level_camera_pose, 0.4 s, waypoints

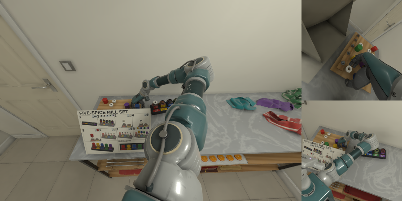R -93 598 513, 11 99 -2, -99 11 -5, 45, tips 15 16 124, 24 77 125, 6 77 125, -10 40 66, -21 40 59. Base. Head -70 45. Camera 709, 0 71 71, 100 0 0
R477649378511599498401511495045t500500500i500500500m500500500r500500500l500500500 B500500500 E500500

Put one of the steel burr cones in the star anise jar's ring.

R466656372500600499406500467045
